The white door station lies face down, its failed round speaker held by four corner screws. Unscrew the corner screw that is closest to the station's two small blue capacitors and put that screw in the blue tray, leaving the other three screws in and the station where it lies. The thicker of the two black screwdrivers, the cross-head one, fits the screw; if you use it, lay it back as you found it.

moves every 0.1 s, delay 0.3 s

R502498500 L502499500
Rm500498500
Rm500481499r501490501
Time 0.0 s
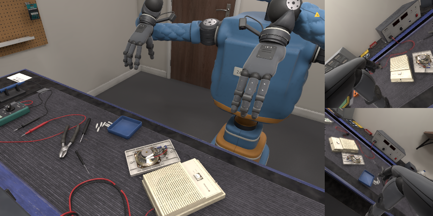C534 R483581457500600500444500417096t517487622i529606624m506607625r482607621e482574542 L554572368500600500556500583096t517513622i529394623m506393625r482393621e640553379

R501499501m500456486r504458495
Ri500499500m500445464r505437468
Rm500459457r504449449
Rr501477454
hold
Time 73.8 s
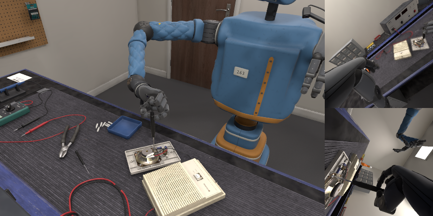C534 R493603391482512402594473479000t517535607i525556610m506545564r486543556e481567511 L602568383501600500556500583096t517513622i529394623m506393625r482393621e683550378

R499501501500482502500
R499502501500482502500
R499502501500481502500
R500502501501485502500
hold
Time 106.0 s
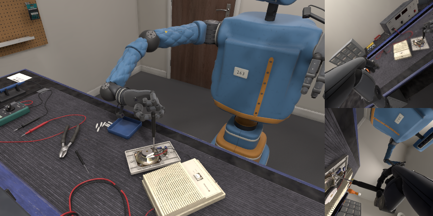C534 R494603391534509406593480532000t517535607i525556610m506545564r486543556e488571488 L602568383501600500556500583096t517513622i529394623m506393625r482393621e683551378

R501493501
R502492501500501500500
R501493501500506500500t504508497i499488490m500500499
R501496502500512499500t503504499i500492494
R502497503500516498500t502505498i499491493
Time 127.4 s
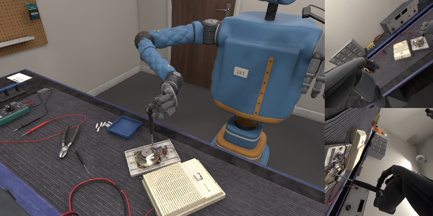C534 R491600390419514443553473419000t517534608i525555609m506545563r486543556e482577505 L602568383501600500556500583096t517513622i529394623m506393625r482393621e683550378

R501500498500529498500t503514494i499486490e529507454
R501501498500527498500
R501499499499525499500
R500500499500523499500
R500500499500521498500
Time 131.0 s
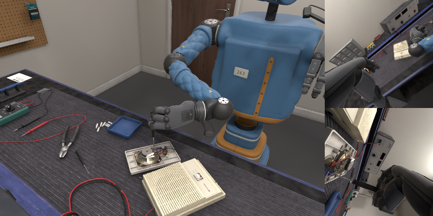C534 R492603391415521548448475418000t517534608i525555609m506545563r486543556e514586459 L602568382500600500556500583096t517513622i529394623m506393625r482393621e683550378

R500497501
R499495501
R499495501
R500495501t503512494i499488492
R500495501t503508497i499492495m500500499
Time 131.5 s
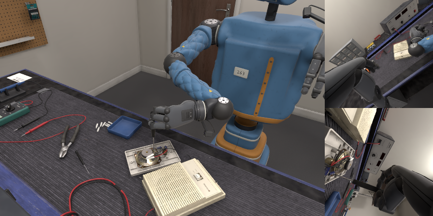C534 R492603391415521548448475418000t517534608i525555609m506545564r486543556e515585459 L602568382500600500556500583096t517513622i529394623m506393625r482393621e683550378

Rt503506497i500493496e502495497
hold
hold
hold
R499499502
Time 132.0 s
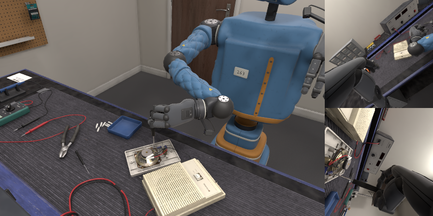C534 R492601391415521548448476418000t517534608i525555609m506545563r486543556e514584458 L602568382500600500556500583096t517513622i529394623m506393625r482393621e683550378

R498500502
hold
hold
R500499502
R500500502
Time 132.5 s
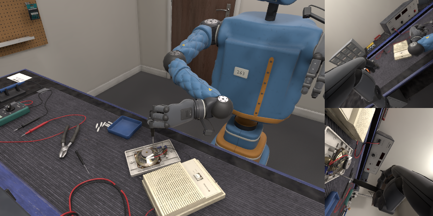C534 R492602391415521548448476418000t518534608i525555609m506545563r486543556e514583458 L602568382500600500556500583096t517513622i529394623m506393625r482393621e683550378

R500501502
R500501502
R500501502
R501501503
R500502502
R500503502t502507497
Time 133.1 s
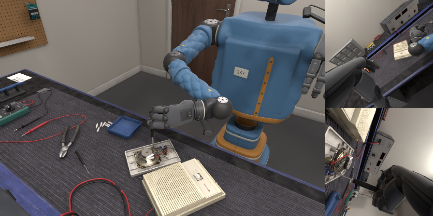C534 R491602391415521548448475418000t518534608i525555609m506545563r486543556e514584459 L602568382500600500556500583096t517513622i529394623m506393625r482393621e683550378

Rt502509496i499491494m500500501
Rt502510495i499490493
Rt503512495i499489493
Rt503513494i499488492
R500500501t504514493i499486490
R500499501
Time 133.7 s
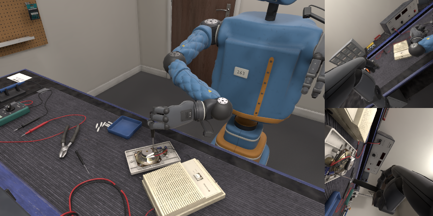C534 R492603392415521548448475418000t517534608i525555609m506545564r486543556e514585459 L602568382500600500556500583096t517513622i529394623m506393625r482393621e683550378

R500497501
R500495501
R499495501
R500495502
R500495503t503510495i499490493m500500499
Rt502506497i499493495
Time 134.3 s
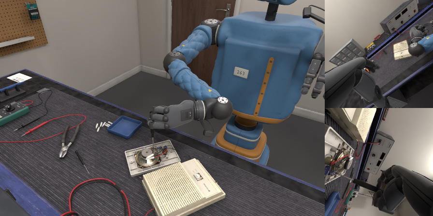C534 R492602391415521548448475418000t517534608i525555609m506545564r486543556e514584459 L602568382500600500556500583096t517513622i529394623m506393625r482393621e683550378

hold
hold
R501500502
hold
R501501502
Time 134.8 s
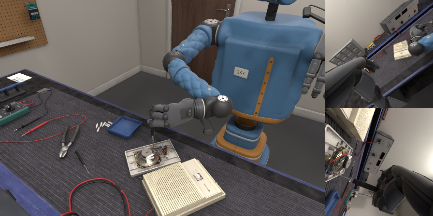C534 R491601392415521548448476418000t517534608i525555609m506545563r486543556e514583459 L602568382500600500556500583096t517513622i529394623m506393625r482393621e683550378

hold
R500501501
R500501502
R500501502
R500502502
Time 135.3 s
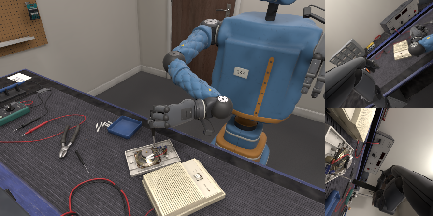C534 R492602392415521548448476418000t517533608i525555609m506545563r486543556e514584459 L602568382500600500556500583096t517513622i529394623m506393625r482393621e683550378

R500502502
R501502502t503508497
R500502502t503509496i499492495m500500501
Rt503511495i499490494
Rt503512495i499489493
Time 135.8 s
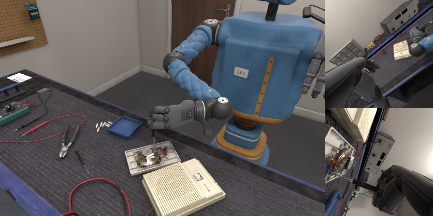C534 R492603392415521548448475418000t517533608i525555609m506545563r486543556e514585459 L602568382500600500556500583096t517513622i529394623m506393625r482393621e683550378

Rt504513494i499488492
Rt504514493i499487491
R500499501
R500497501
R500495501
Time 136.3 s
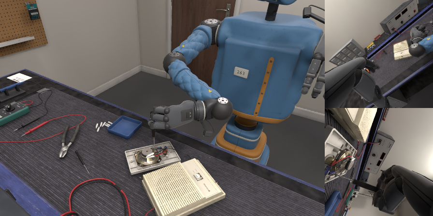C534 R492603392415521548448475418000t517534608i525555609m506545564r486543556e514585459 L602568382500600500556500583096t517513622i529394623m506393625r482393621e683550378

R499495501
R498496501t503512494i499488492
R498496501500500500500t503508497i499492495m500500499
R499496501t503507497i500493496
hold
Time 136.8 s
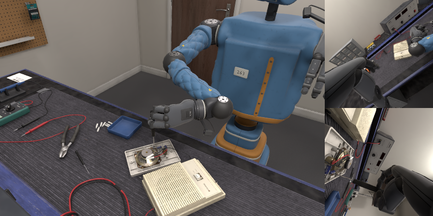C534 R492602392415521548448476418000t517534608i525555609m506545564r486543556e514584459 L602568382500600500556500583096t517513622i529394623m506393625r482393621e683550378

hold
hold
R500499502
R500499503
hold
R500499502
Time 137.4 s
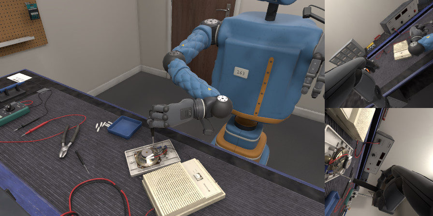C534 R491601391415521548448476418000t518534608i525555609m506545563r486543556e514584459 L602568382500600500556500583096t517513622i529394623m506393625r482393621e683550378

R500500502
R500501502
R500501502
R500501502
R500501502
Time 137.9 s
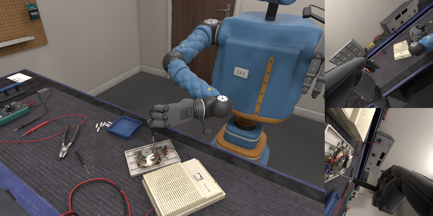C534 R491602392415521548448476418000t518534608i525555609m506545563r486543556e513584459 L602568382500600500556500583096t517513622i529394623m506393625r482393621e683550378

R501502502
R500502502
R500502502
Rt502509496i499492495m500500501
R500501501t502510496i499490494
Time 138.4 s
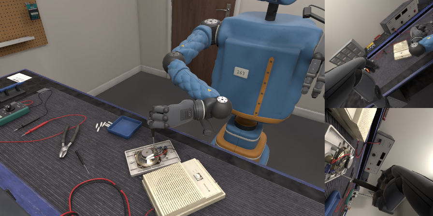C534 R492603392415521548448476418000t518534608i525555609m506545563r486543556e514585459 L602568382500600500556500583096t517513622i529394623m506393625r482393621e683550378

Rt503512495i499489493
Rt503513494i499488492
Rt503514493i499487491
R501501502500497500500
R501501502500495500500
R500501503500492500500t504514493
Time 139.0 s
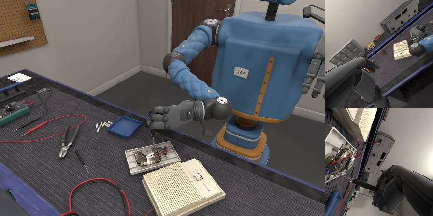C534 R491603392415521548448475418000t517534608i525555609m506545564r486543556e514585459 L602568382500600500556500583096t517513622i529394623m506393625r482393621e683550378

R500501503500489501500
R500501503500486501500
R500501503500483501500
R499501503500482502500e478495521
R499501503500482502500
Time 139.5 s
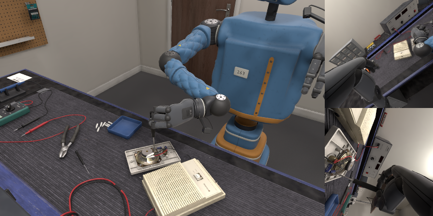C534 R492603392409521537459475413000t517534608i525555609m506545564r486543556e509585463 L602568382500600500556500583096t517513622i529394623m506393625r482393621e683550378

R500500503500482501500
R500500503500482501500
R500500503500482502500
R500500503499482502500
R500500503499482502500
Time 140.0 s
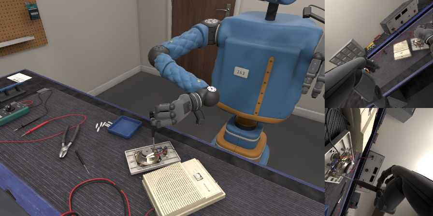C534 R492603391402518506490473404000t517534608i525555609m506545564r486543556e497583475 L602568382500600500556500583096t517513622i529394623m506393625r482393621e683550378

R499500503500482502500e484493527
R499500503500482501500
R499500503499482501500
R500500503499482502500
R500500503500482502500
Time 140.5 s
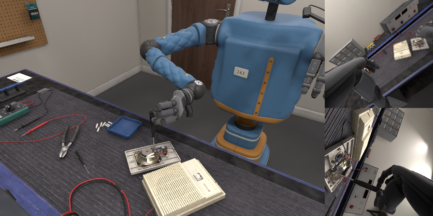C534 R492603391405515473523473407000t517534608i525555609m506545564r486543556e488580489 L602568383500600500556500583096t517513622i529394623m506393625r482393621e683550378

R499500502500481502500e492494525
R499500502499481501500
R499500502499482501500
R499500502500482502500
R499500502500481502500
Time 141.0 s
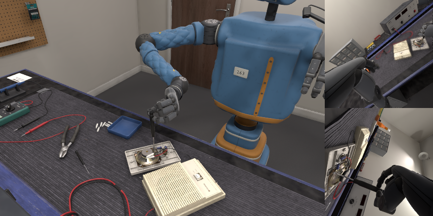C534 R492603391419512443553473420000t517534608i525555609m506545564r486543556e482578503 L602568383500600500556500583096t517513622i529394623m506393625r482393621e683550378

R499500503500482502500
R500500503500484501500e500510512
R500500502499487501500
R499501502500488501500e500505503
R498501501500488501500
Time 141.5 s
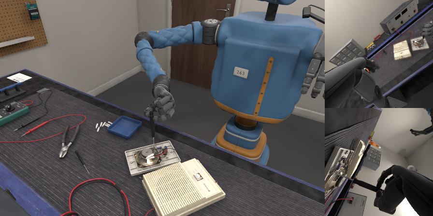C534 R492603390442509419577474442000t517534608i525555609m506545564r486543556e480580515 L602568383500600500556500583096t517513622i529394623m506393625r482393621e683550378

R498500501500488502500
R500500501500487502500
R500500501500485501500
R500500501500483501500
R500500501500482502500
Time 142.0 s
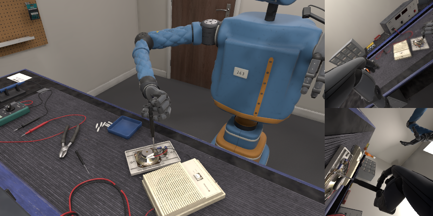C534 R492603390463507408589475462000t517534608i525555609m506545564r486543556e480580517 L602568383501600500556500583096t517513622i529394623m506393625r482393621e683551378

R500500501500482502500
R499500501500482502500
R499500501499482502500
R499500500499482501500
R500500500500482501500
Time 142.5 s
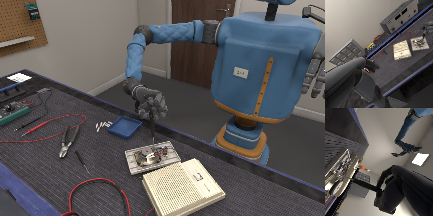C534 R493603391493506400597477492000t517535607i525556610m506545564r486543556e481570509 L602568383501600500556500583096t517513622i529394623m506393625r482393621e683551378

R500500500500482502500t504513494i499485489
R500500500499484502500
R501500500499491501500
R502500501
hold
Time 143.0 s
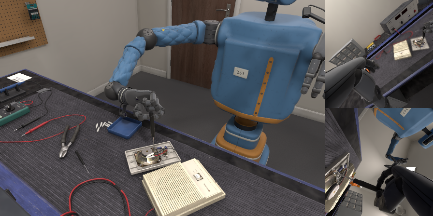C534 R493603391526506404595480525000t517535607i525556610m506545564r486543556e486571493 L602568383501600500556500583096t517513622i529394623m506393625r482393621e683551378

hold
R501497500
R501494499
R501492499
R501491501
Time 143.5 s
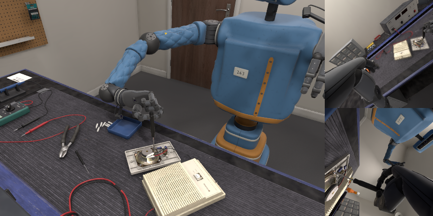C534 R493603391534506406593481532000t517535607i525556610m506545564r486543556e488573488 L602568383501600500556500583096t517513622i529394623m506393625r482393621e683551378

R502492501500506499500t503509497i499489492m500500499
R503495501500512499500t503505499i500492494
R502497502500516499500t503506498i499491493
R502497502500519499500t503508497i499490493
R503497502500521498500t502509496i499489492
